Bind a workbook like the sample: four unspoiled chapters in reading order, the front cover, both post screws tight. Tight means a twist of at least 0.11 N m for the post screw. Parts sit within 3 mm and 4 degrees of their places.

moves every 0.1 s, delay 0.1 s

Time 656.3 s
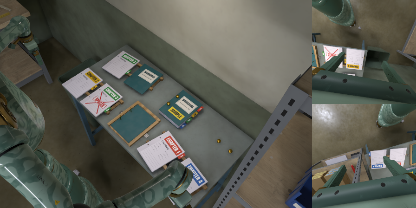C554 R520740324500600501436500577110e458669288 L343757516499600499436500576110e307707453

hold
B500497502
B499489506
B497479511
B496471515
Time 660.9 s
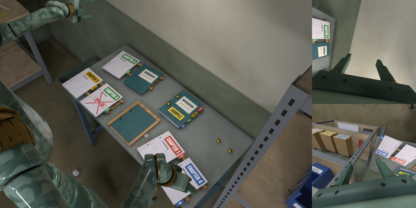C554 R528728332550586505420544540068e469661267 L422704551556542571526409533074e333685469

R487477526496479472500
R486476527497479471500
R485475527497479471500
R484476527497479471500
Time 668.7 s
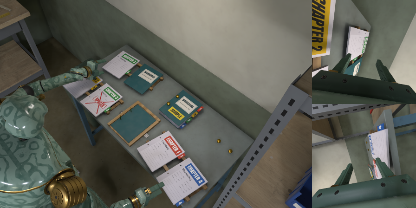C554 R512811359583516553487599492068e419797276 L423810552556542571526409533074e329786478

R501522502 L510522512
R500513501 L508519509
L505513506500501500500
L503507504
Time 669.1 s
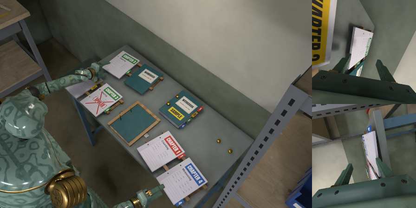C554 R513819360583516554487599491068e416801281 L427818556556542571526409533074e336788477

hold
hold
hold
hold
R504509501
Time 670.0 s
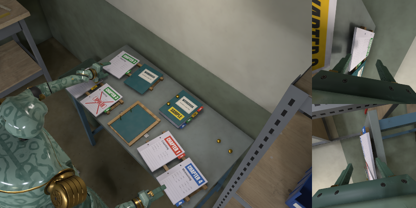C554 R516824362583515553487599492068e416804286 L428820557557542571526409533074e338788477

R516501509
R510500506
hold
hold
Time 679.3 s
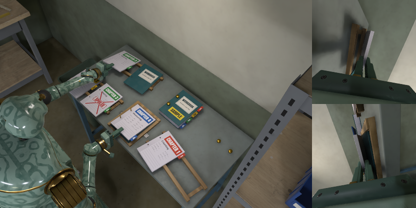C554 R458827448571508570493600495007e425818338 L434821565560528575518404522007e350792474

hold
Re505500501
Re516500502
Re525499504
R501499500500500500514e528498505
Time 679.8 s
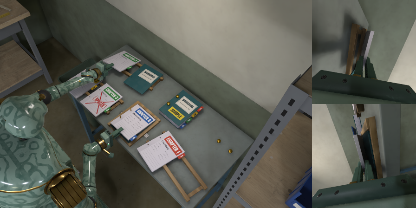C554 R458827448571508569493600495007e427818338 L434821565560528575518404522007e350791474

R502498501496500504500e518499505
R503497501491500510500
R501498501488500513500
R499499500487500513500
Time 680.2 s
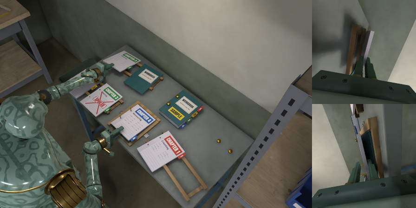C554 R459827449571518568486598489021e434818340 L434821565560528575518404522007e350792474

R497500497488500511500
R494501494491500509500
R490500490495500505500
R487499487
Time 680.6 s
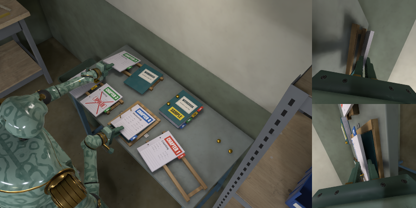C554 R457827448566540564471592473021e429818341 L434821566560528575518404522007e350792474

R489494485504500496500
R495488485510500491500
R503482483512500488500
R510477482513500487500e520500478
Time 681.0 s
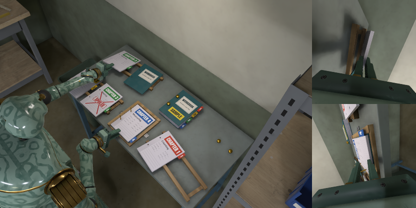C554 R453825442567534566475594477021e427818335 L434821566560528575518404522007e350792474

R509482487509500491500e517499485
R504492495504500496500
hold
hold
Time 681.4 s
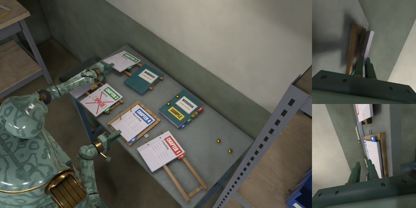C554 R456818437570517569486598489021e433818329 L434821565560529575518404522007e350791474

R500499499
R500499499
hold
hold
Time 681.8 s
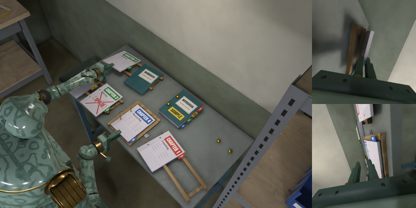C554 R456818437571517569487599489021e433818329 L434821565560528575518404522007e350792474

Le497497503
R503498496500501500540 L499495497501501498500
R510495489500503499540 L498486493504503496500
R519492479500505499526 L497481483506504495500
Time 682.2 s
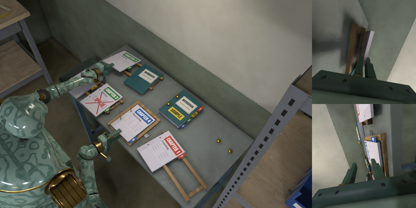C554 R457818436571517568487599489057e433818329 L434820565561527575517404521007e349791475

R525491470500506499500 L498482467506504495500
R528493464500507499500 L499487454504503495500
R529496460500506500500e512494467 L500491448503502496500e477524472
R528498458501505500500e515491463 L501494446503502497500e482522471
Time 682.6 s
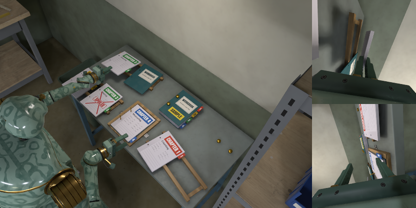C554 R468815423577516562487599490068e435818320 L433814550566519573512402514007e340798469

R528499456501505499500e514489462 L502495445503502497500e485522468
R527500457500505499500 L502495446503501497500
R527501458500505499500 L501495446503501497500
R526502462500504499500 L501496446
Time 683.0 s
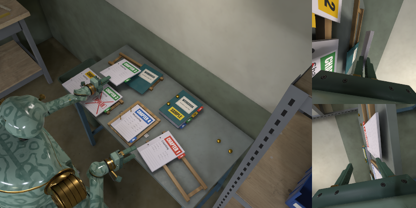C554 R480815406581516557487599491068e441813304 L434812528567514573509401511007e333807456

R523504467500503499500 L501496446502502498500
R520507473500503500500 L502496446502502497500
R520510477e512486481 L502496446503502497500
R519511481 L503496445
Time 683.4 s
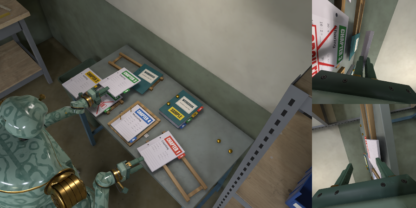C554 R489817393583515554487599492068e445807292 L434811505569511571507401508007e330813441

R516510485 L504496446502501498500
R510507490 L509498447502501498500
R504504495 L516501449
R501501499 L522502450
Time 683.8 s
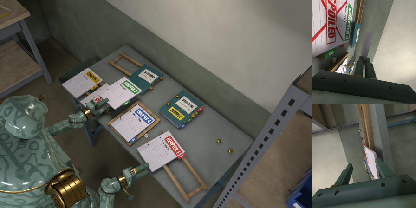C554 R495821387583516553487599492068e449802286 L437810483570508571506400505007e330817424

L524503452500501499500e519501464
L524504453e518499467
L524504455e517498475
L523504459e515499491
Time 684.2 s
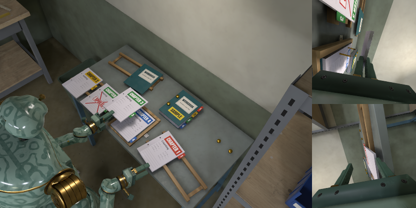C554 R495821387583516553487599492068e449802286 L447812463571508570505400505007e338818407

L519504467501501499500e512501506
L516505475e510502511
L513505481e510501512
L510503487e509501509
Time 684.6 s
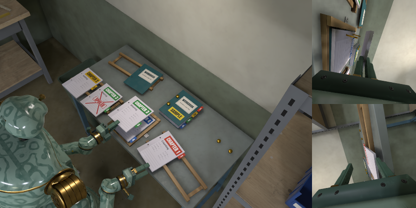C554 R495821387583516553487599492068e449802286 L455815450571507570505400505007e344818406

L505501494e505500506
Le502500503
hold
hold
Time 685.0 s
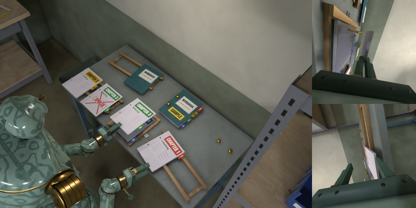C554 R495821387583516553487599492068e449802286 L457815447571507570505400505007e346818409

hold
hold
R500500500
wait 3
L499501500
L499504499
L499505499500500501500
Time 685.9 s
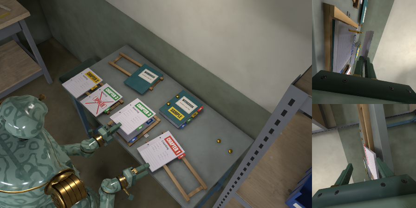C554 R495821387583516553487599492068e449802286 L457816447571507570505400505007e346818409

L499505500
L499505500
L499505500
L500504500
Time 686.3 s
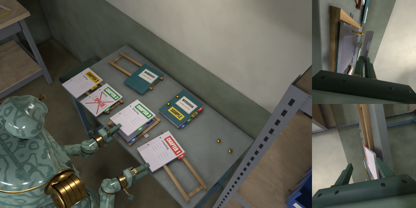C554 R495821387583516553487599492068e449802286 L456819447571508570506400505007e345818408

L500504500
L500504500
L500505500
L500505500
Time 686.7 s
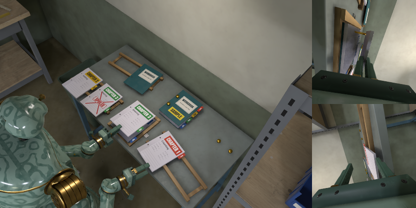C554 R495821387583516553487599492068e449802286 L456821447571508570506400505007e345818409

L500504500
L499504499
L499505499
L500505500
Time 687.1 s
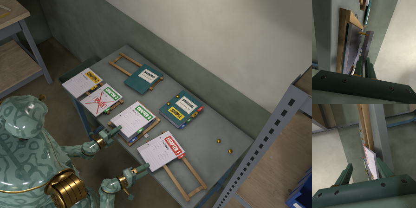C554 R495821387583516553487599492068e449802286 L456823447571508570506400505007e345818409

L500504500
L500504500
L500505500
L500505500
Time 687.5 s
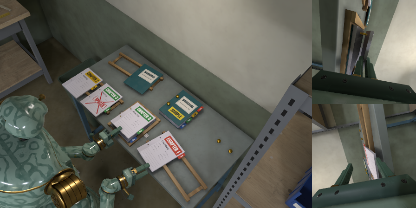C554 R495821387583516553487599492068e449802286 L456825447571508570506400505007e345818409

L500504500
L500504500
L500504500
hold
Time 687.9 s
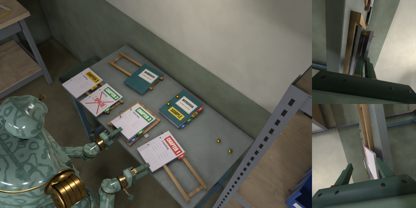C554 R495821387583516553487599492068e449802286 L456828447571508570506400505007e346818410

hold
hold
R503506504 L499498500499500501510
R508511508 L500498499498500502507
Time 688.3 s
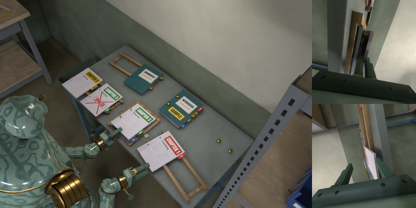C554 R495821387583516553487599492068e449802286 L456828447571508570506400505007e346818410

R513509510 L500499496496500504500
R516505511500499500500 L499500492494500506500e501500495
R517501511 L496500486494500506500e499500498
R515500510 L494499483496500505500e497500500
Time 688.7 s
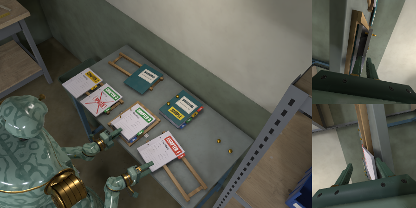C554 R501825392583515554487599492068e451804290 L456828445570518569513402512015e346818408

R509500506 L492495487498500502500e495500499
L490490494501500499500
R500499500 L487485504503500497500
L484482510504500496500
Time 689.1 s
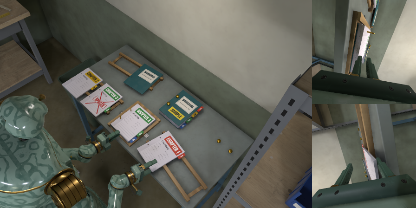C554 R504825394583515554487599492068e454805293 L453825441570520569515402513014e343818408

L489487509
L496495504501500498500
hold
hold
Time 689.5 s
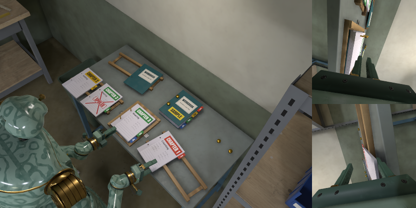C554 R504825394583515554487599492068e454804293 L449821444571515569511401510014e339818410

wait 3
L500500500
hold
hold
R500500500500500500460 L493495508500499500540
R500500500500500500460 L484490516500499500540
